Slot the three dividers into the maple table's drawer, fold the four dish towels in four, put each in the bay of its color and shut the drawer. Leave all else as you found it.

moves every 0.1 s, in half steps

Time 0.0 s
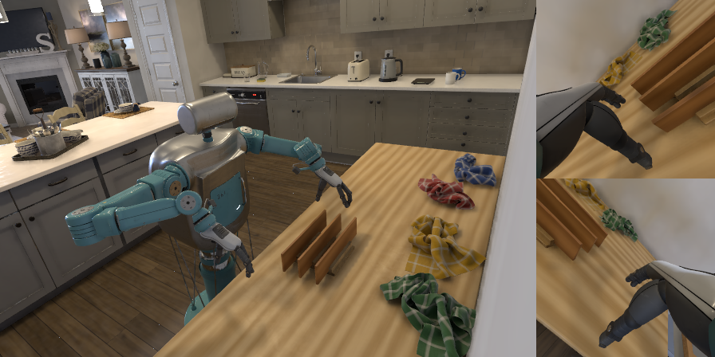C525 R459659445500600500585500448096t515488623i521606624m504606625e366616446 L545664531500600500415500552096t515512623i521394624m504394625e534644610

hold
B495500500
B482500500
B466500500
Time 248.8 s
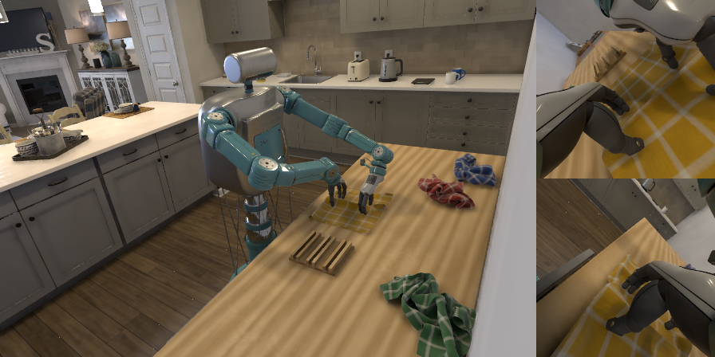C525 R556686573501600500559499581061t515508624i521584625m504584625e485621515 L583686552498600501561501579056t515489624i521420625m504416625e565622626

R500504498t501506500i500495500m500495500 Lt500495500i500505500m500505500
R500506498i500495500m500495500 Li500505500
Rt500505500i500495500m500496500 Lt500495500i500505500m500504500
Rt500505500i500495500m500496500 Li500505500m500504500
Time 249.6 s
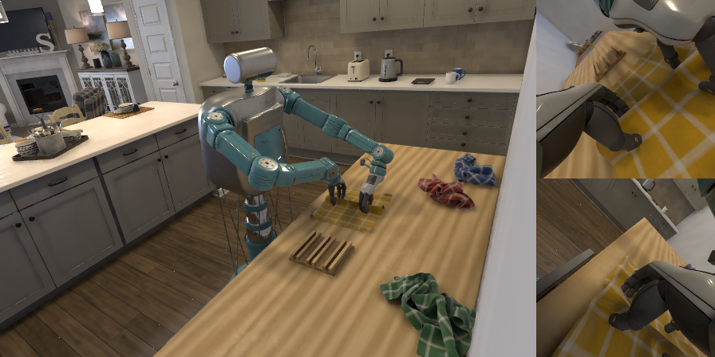C525 R556686573501600500559499581044t515516624i521575625m504574625e485621515 L583686552498600501561501580040t515482624i521429625m504425625e565622626

Ri500495500m500496500 Lt500496500i500505500m500504501
R498506498t501504500i500495500m500496500 Lt500496500i500505500m500504501
Rt501505500i500495500m500496500 L500506502t501496500i500505500m500504500
R500506498i500494500m500496500 Lt500496500i500505500m500505500
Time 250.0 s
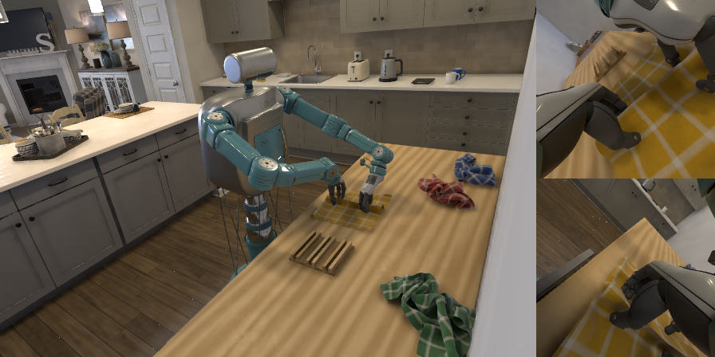C525 R556686573501600500559499581036t515519624i521571626m504569625e485621515 L583686552498600501561501579032t515479624i521434626m504430625e565622626

Rt500505500i500494500m500496501 Lt500496500i500506500m500505500
Rt500505500i500494500m500496501 Lt500496500i500506500m500504500
Rt500505500i500494500m500495500 L502506502t500496500i500506500m500505500
Rt500505500i500494500m500494500 Lt500495500i500507499m500505500
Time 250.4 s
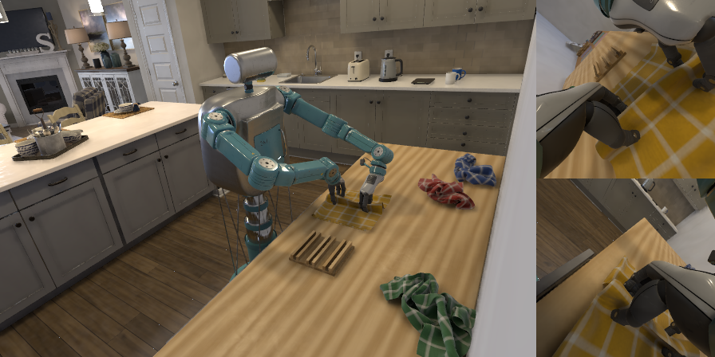C525 R556686573501600500559499581026t515524624i521565626m504564626e485621515 L583686552498600501561501579023t515475624i521439626m505435625e565622626

R498506498t500505500i500493500m500494500 Li500507499m500505500
Rt500505500i500493500m500495500 Lt500495500i500506500m500505500
Rt500505500i500493500m500494500 Lt500495500i500505500m500504500
R500506498t501505500i500492499m500494500 Lt500495500i500506499m500505500
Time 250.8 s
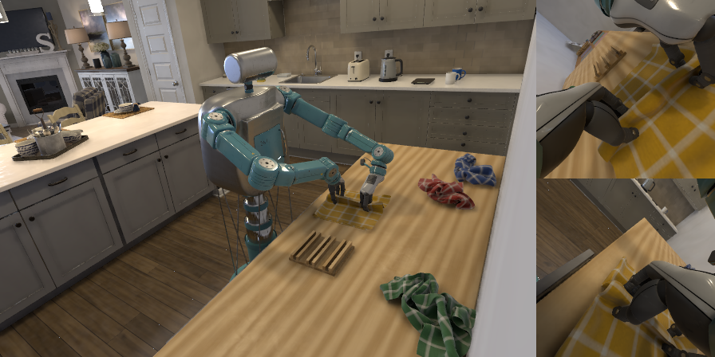C525 R556686573501600500559499581014t515529625i521558626m504557626e485621515 L583686552498600501561501580012t515471624i521446626m505441625e565622626

Rt500505500i500492499m500494500 Lt500494500i500507499m500505500
Rt500506500i500492499m500494500 Lt500494500m500505500
Rt500506500i500493499m500494500 Lt500498500i500505499m500505500
Rt500507499i500494498m500494499 Li500502499m500505500
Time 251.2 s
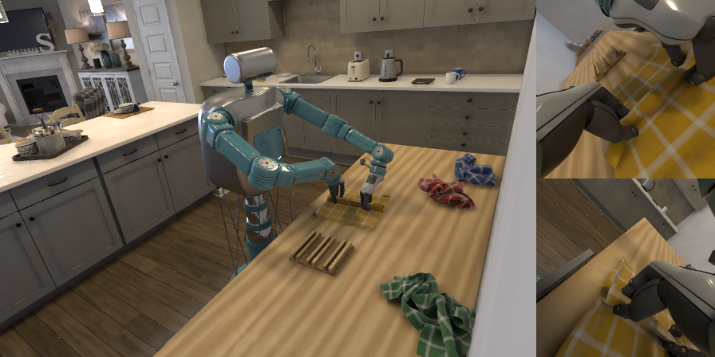C525 R556686573501600500559500581004t515532625i521552626m504551626e485621515 L583686552498600501561500580007t515469625i521449626m505446625e565622626

Ri500496499m500497499 Lm500505500
Rt501513496i499492497m500496497 L500506502t500498499m500505500
Rt502519493i498488495m501494496 L500506502t501489497i499505498m500502498
Rt502521493i498487494m501493496 Lt501482495i499508496m500502497
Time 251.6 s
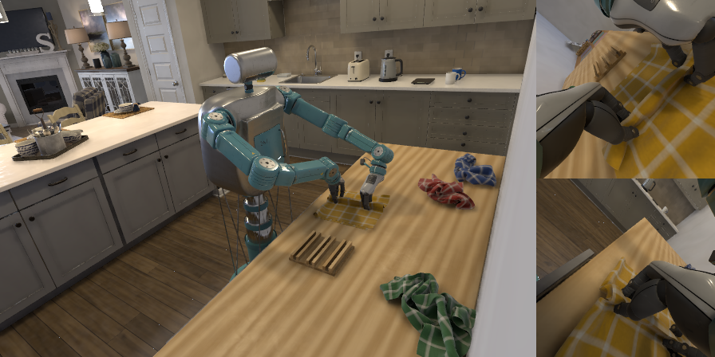C525 R556686573501600500559500581000t514535625i521549625m504550626e485621515 L583686552498600501561500579002t515470625i521453624m505452625e565622627

Lt502477493i499511495m500503497
hold
hold
R498506498 Li496508496
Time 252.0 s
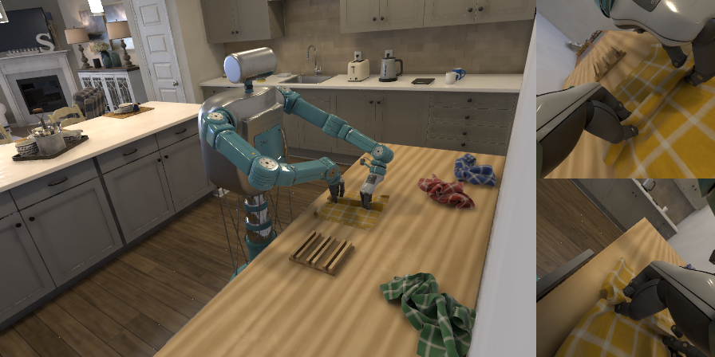C525 R556686573501600500559500581000t514535624i519550625m504550626e485621515 L583686552498600501561500579000t515468625i522455624m504453624e565622627

R498508498
hold
hold
R500506498 Li494509496
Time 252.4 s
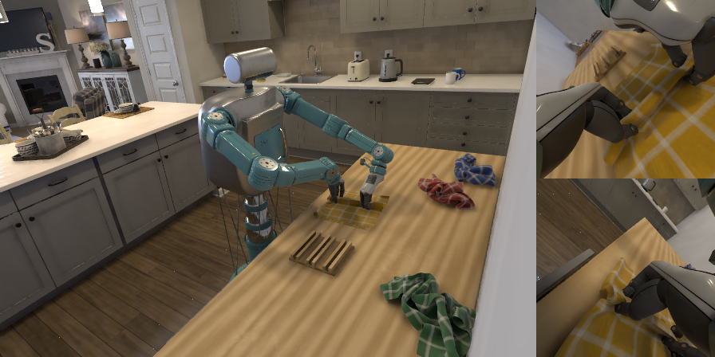C525 R556686573501600500559500581000t514535624i519550625m504550626e485621515 L583686552498600501561500580000t516466625i526454624m504452624e565622627

hold
hold
Li497512495
hold
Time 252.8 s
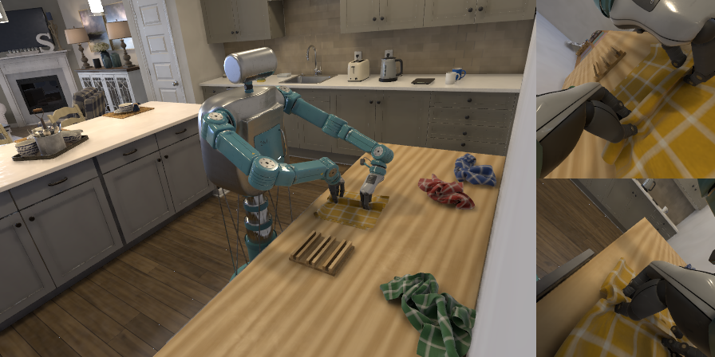C525 R556686573501600500559500581000t514535624i519550625m504550626e485621515 L583686552498600501561500579000t515466624i525453625m504452624e565622627

hold
L500506500i494509496
hold
Li495510495
Li497512495
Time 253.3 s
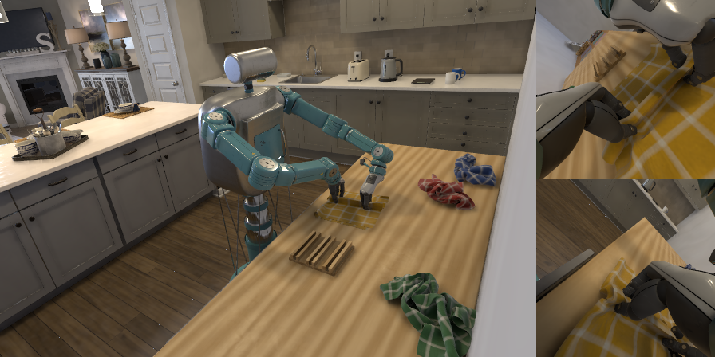C525 R556686573501600500559500581000t514535624i519550625m504550626e485621515 L583686552498600501561500579000t514465624i523452625m504452624e565622627

hold
Li494510496
hold
hold
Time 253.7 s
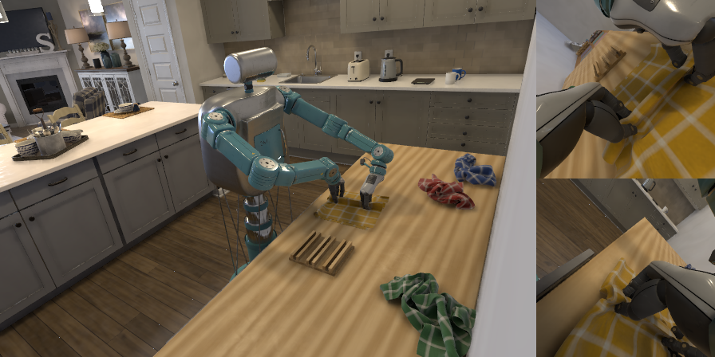C525 R556686573501600500559500581000t514535624i519550625m504550626e485621515 L583686552498600501561500579000t514465624i523453625m504452624e565622627

Li496511495m500504498
R498508498
Lt503481494i497512495
hold
R500506498
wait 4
R498508498
hold
hold
hold
R500502498 L502502500
R500494498 L502494500
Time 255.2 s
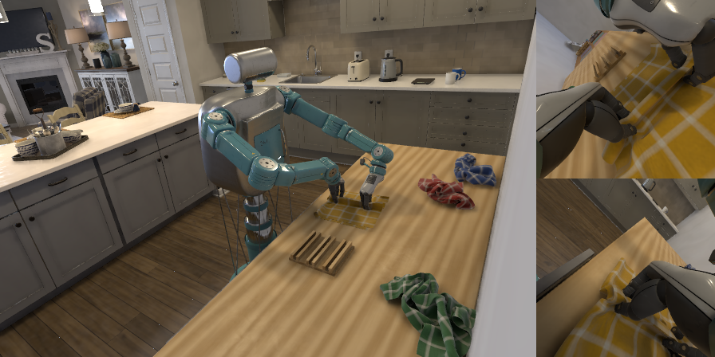C525 R556686573501600500559500581000t514536624i519550625m504550626e485621515 L583686552498600501561500579000t513465624i521452625m504451624e565622627

R498480498 L502480500
R498464500 L502464500
R498458500 L500456500
R500456502 L502456502
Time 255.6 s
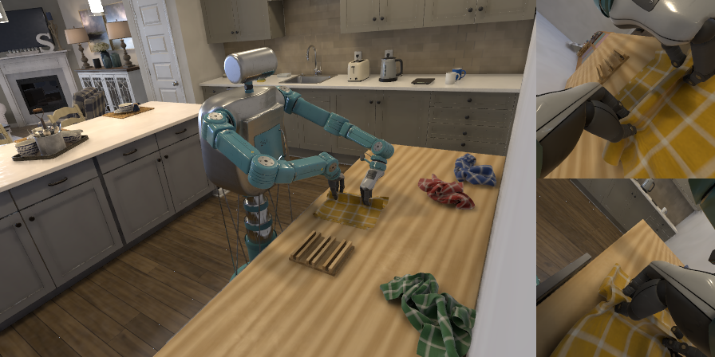C525 R556680572501600500559500581000t514536624i519550625m504550626e485618513 L583679552498600501561500579000t513465624i521452625m504451624e568621630

R500456502 L502456500
R500454500 L502456500
R498456500 L500454500
R498456500 L500454500
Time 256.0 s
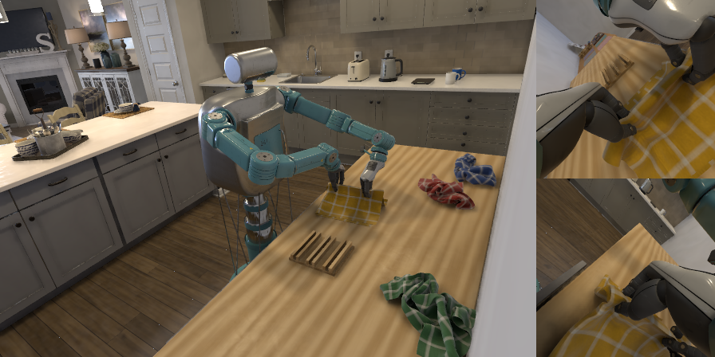C525 R556671572500600500559500581000t514536624i519550625m504550626e485614512 L583671552498600501561500580000t513465624i521452625m504451624e571618632

R500456500 L502454500
R500456500e505470493 L502454500
R500456500 L500454500
R498456502 L500456500
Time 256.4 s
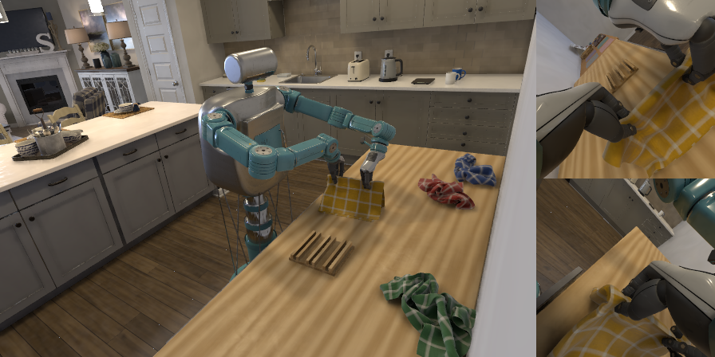C525 R556661572500600500559500581000t514536624i519550625m504550626e486608510 L583661552498600501561500579000t513465624i521452625m504451624e573614633

R500454502 L502454500
R500456500 L502456500e509474502
R500456500 L502456500e509472502
R498460500 L500460500
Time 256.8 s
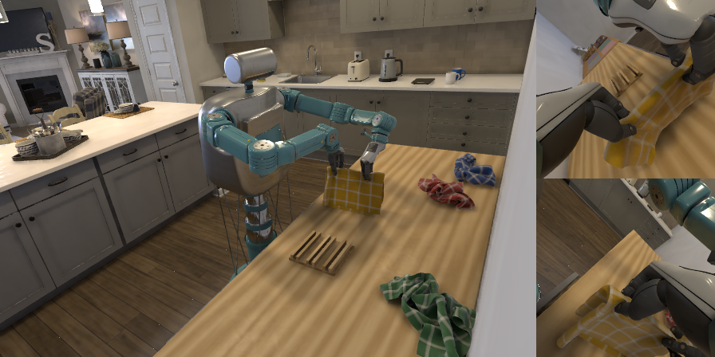C525 R556651572500600500559500581000t513536624i519550625m504550626e486603510 L583651552498600501561500580000t513465624i521452625m504451624e574609634

R498470500 L500470500
R500482500 L502482500
L502492500
R500498500
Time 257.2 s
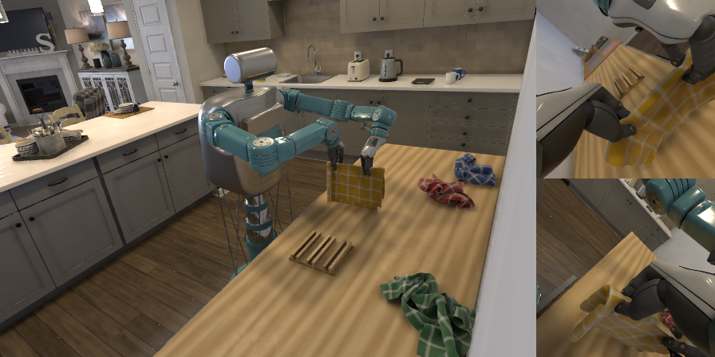C525 R556647572500600500559500581000t514536624i519550625m504550626e486601509 L583647552498600501561500580000t513465624i521452625m504451624e575607634

hold
hold
hold
hold
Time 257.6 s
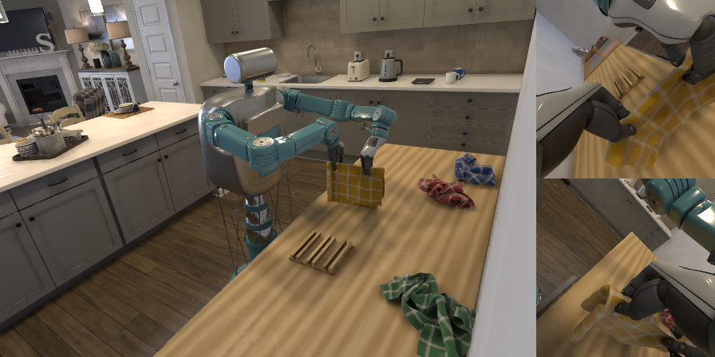C525 R556647572500600500559500581000t513536624i519550625m504550626e486601509 L583647552498600501561500580000t513465624i521452625m504451624e575607634

hold
hold
hold
hold
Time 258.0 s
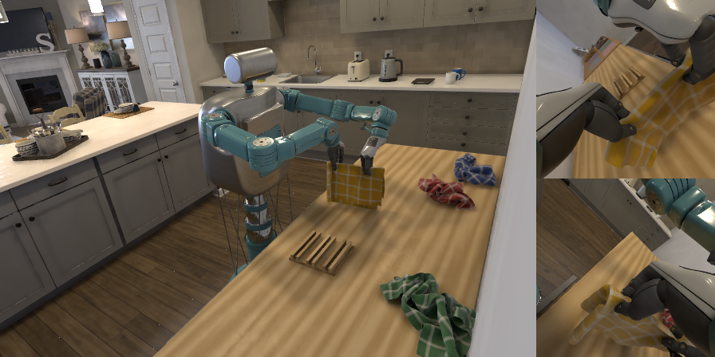C525 R556647572500600500559500581000t514536624i519550625m504550626e486601509 L583647552498600501561500580000t513465624i521452625m504451624e575607634

hold
hold
hold
hold
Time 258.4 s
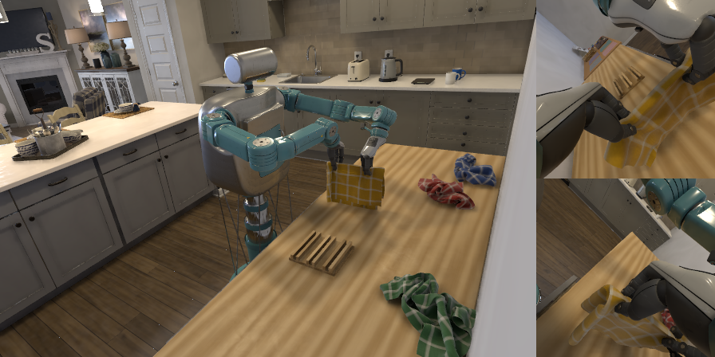C525 R556647572500600500559500581000t514536624i519550625m504550626e486601509 L583647552498600501561500580000t513465624i521452625m504451624e575607634

hold
hold
hold
hold
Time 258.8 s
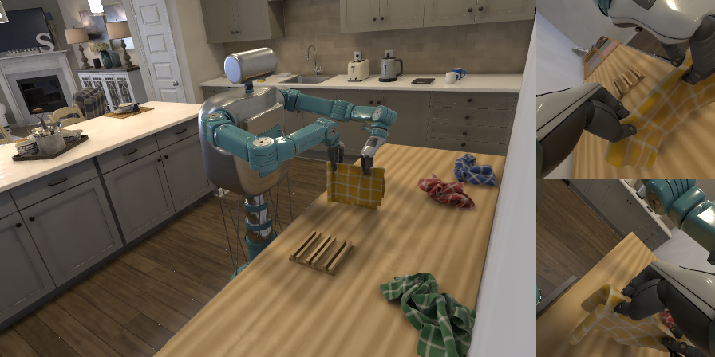C525 R556647572500600500559500581000t514536624i519550625m504550626e486601509 L583647552498600501561500580000t513465624i521452625m504451624e575607634

hold
hold
hold
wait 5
R494502503 L496500501
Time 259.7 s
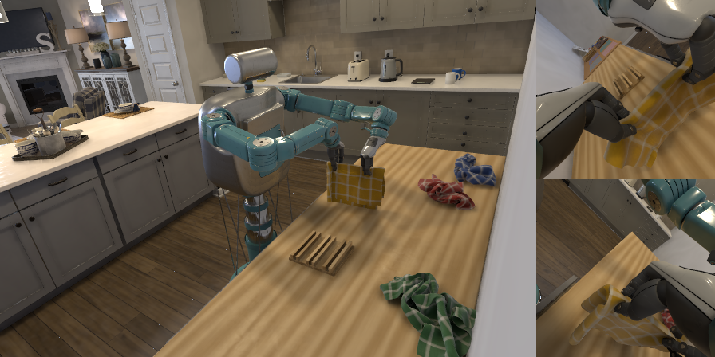C525 R556647572500600500559500581000t514536624i519550625m504550626e486601509 L583647552498600501561500580000t513465624i521452625m504451624e575607634

R489504504 L489502504
R477508508 L480508510
R467510510 L470510514500498498500
R462512513 L464512515
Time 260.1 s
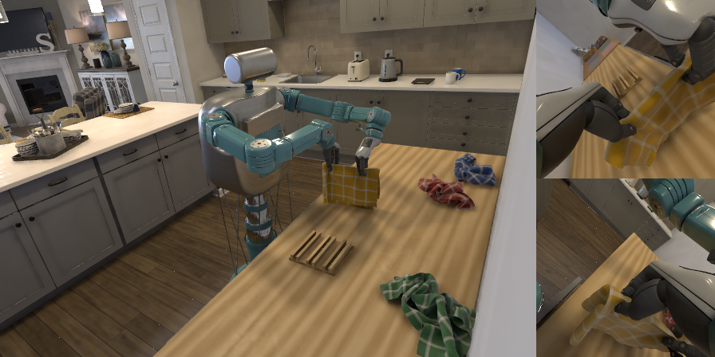C525 R552648574500600500559500581000t514536624i519550625m504550626e484602508 L579648554498600501560500580000t513465624i521452625m504451624e576610638

R460512514 L463512517498498500500
R460512514500498502500 L461514518498498500500
R460512514e484500489 L460514516500498498500
R459514512e484500489 L462514513
